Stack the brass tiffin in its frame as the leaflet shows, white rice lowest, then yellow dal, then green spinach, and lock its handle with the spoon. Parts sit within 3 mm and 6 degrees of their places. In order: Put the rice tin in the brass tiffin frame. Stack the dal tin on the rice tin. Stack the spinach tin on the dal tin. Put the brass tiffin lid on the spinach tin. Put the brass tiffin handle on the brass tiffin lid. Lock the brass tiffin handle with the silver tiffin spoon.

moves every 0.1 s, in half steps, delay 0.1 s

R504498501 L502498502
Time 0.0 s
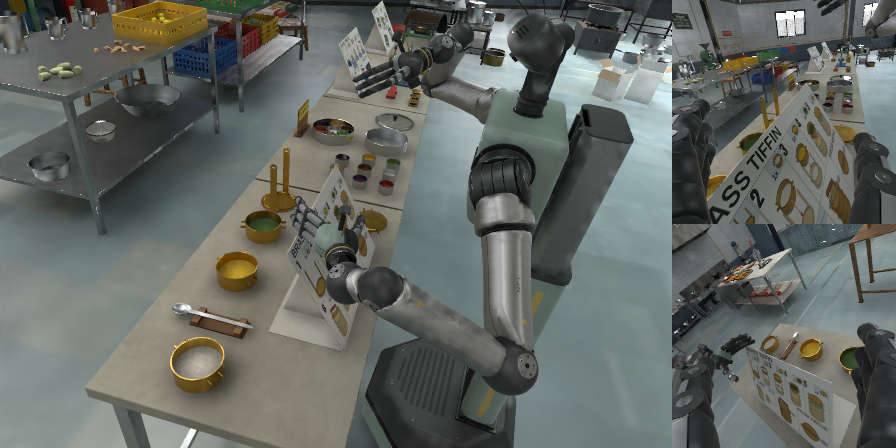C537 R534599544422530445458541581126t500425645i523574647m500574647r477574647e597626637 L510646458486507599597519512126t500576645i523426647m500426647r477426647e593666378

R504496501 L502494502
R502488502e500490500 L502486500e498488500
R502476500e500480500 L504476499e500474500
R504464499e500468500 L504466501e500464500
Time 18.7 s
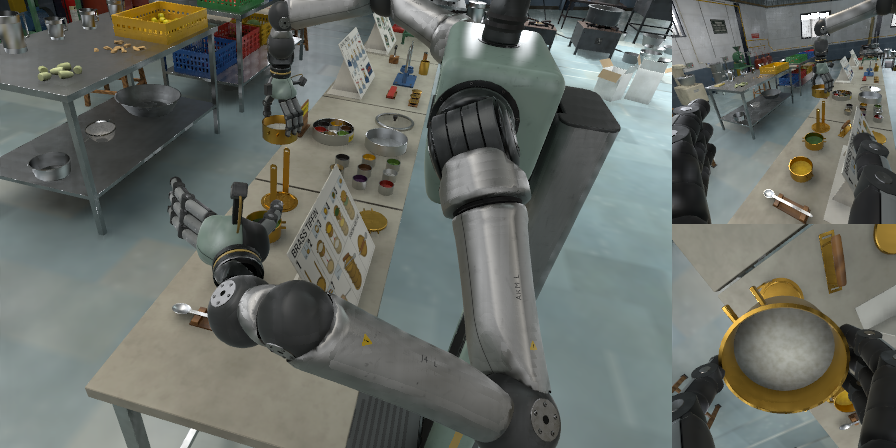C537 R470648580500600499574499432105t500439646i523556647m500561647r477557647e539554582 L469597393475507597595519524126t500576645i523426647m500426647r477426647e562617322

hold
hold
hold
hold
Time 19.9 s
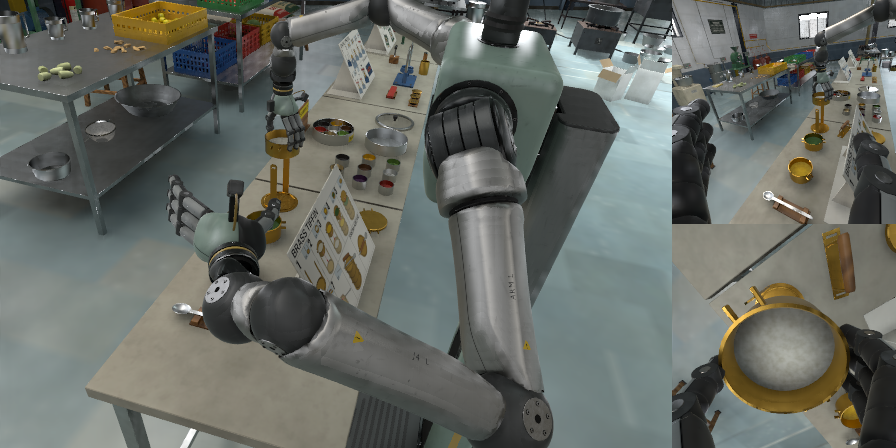C537 R470661580500600499573499432105t500439646i523556647m500561647r477557647e539560583 L468598393475507597596519523126t500576645i523426647m500426647r477426647e560617323

R504500499500500500500
hold
hold
R494508500
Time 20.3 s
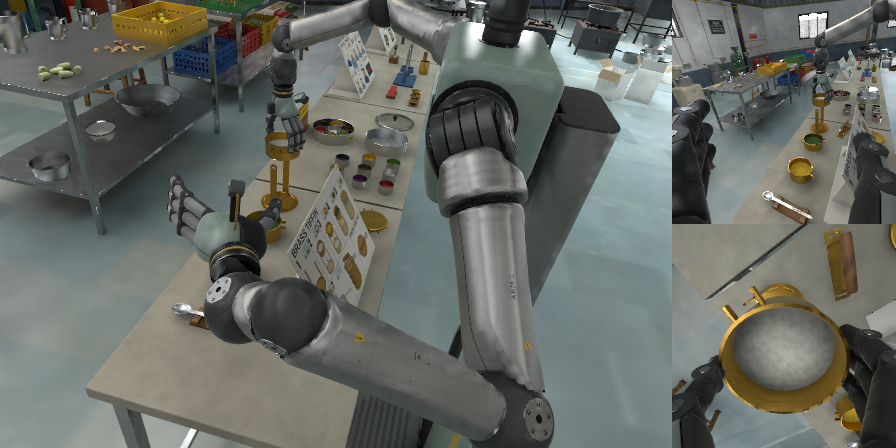C537 R471662580500600500574500432105t500439646i523556647m500561647r477557647e539561583 L468598393475507597596519523126t500576645i523426647m500426647r477426647e560617323

R489522501499498502500
R494534500
R502540501
R502544501
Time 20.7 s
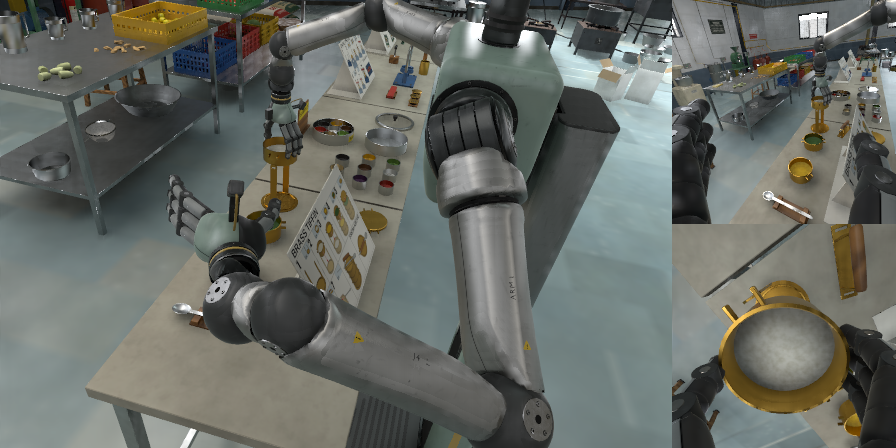C537 R469668580500600499574500433105t500439646i523556647m500561647r477557647e537564582 L468598393475507597596519523126t500576645i523426647m500426647r477426647e560617323

R504548499
R502554499
R502562499
R502570499e480536482
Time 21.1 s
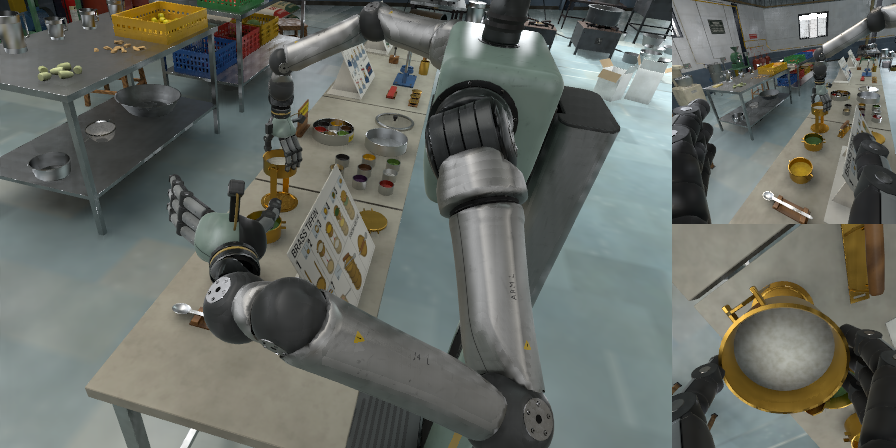C537 R469682580500600499574500433105t500439646i523556647m500561647r477557647e533572579 L468598393475507597595519523126t500576645i523426647m500426647r477426647e560617323

R502574499
R504576501
R504572501t500529501m500479502
R502562499
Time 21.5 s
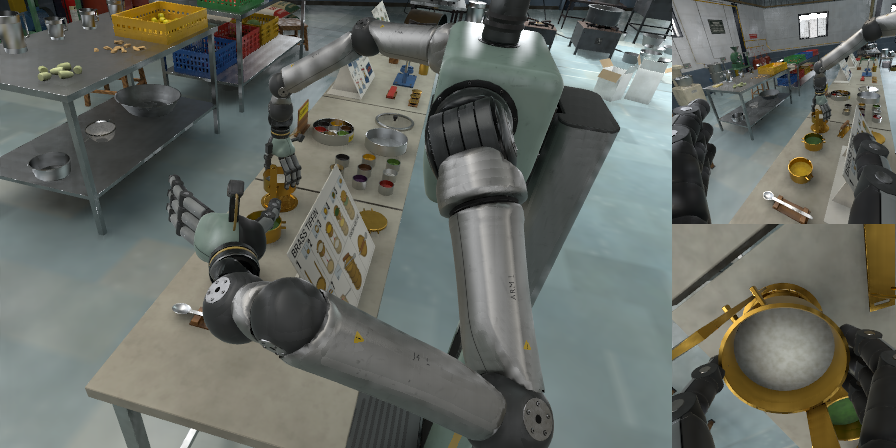C537 R469697580500600499574500433105t500438646i523556647m500561647r477557647e530579576 L468598393475507597595519523126t500576645i523426647m500426647r477426647e560617323

R502548499
R502528499
R504514499
R502508501
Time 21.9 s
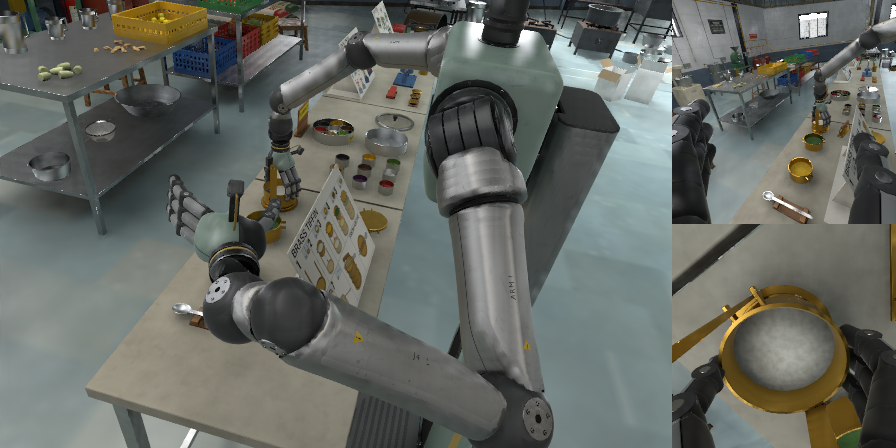C537 R469708580500600500574500433105t500438646i523556647m500561647r477557647e528588572 L468598393475507597596519523126t500576645i523426647m500426647r477426647e560617323

R502508501
hold
hold
R502500501500502500500t500521502i500489501m500484502r500488501
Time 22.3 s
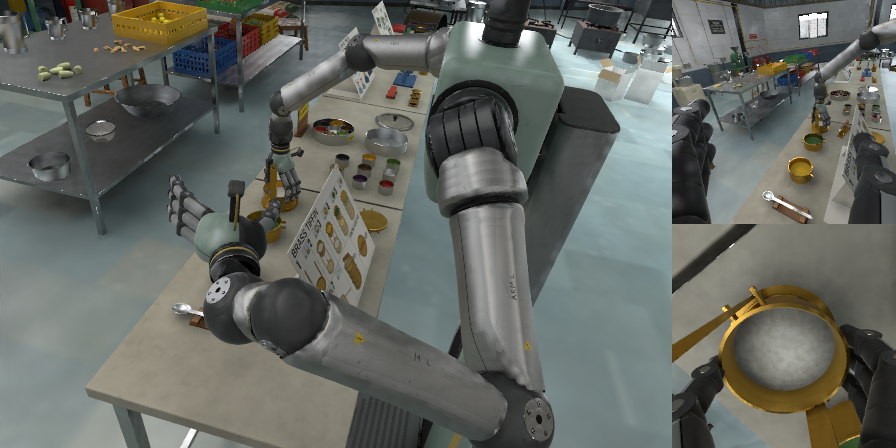C537 R469709580499600500574501433105t500438646i523556647m500561647r477557647e527589571 L468598393475507597596519523126t500576645i523426647m500426647r477426647e560617323

Rt500507501i500496500m500495501r500496500
Rt500499500i500501500m500501500r500501500
hold
Ri500501500m500501500r500501500
Rt500500501
R504498499t500498500i500503500m500503500r500503500
